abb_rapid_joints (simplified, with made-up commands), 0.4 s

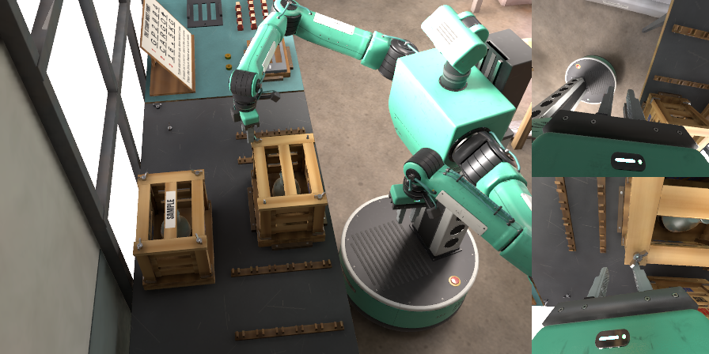R joints 108 38 -99 92 -76 93 -126, 623 -200 213, 0 0 -100, 3 100 0, 44. L joints 131 71 -100 135 120 -101 -39, 353 300 270, 1 0 -100, 96 -26 1, 24. Torso joints 542. Base. Camera 980 955 1472, -21 -60 -77, -93 36 -2
T_ROB_R: MoveAbsJ [108.4,38.3,-98.6,91.7,-75.6,92.7,-125.8], v10, fine, tool0;
T_ROB_R: g_MoveTo 44.2;
T_ROB_L: MoveAbsJ [131.4,70.8,-99.7,135.1,119.9,-100.8,-39.3], v10, fine, tool0;
T_ROB_L: g_MoveTo 23.8;
Set_torso [542.3];
Set_base [0.0,0.0,0.0];

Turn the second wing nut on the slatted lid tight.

T_ROB_R: MoveAbsJ [109.0,42.1,-98.1,98.2,-75.5,93.0,-123.0], v80, fine, tool0;
T_ROB_R: g_MoveTo 43.8;
Set_base [-0.1,0.0,0.0];
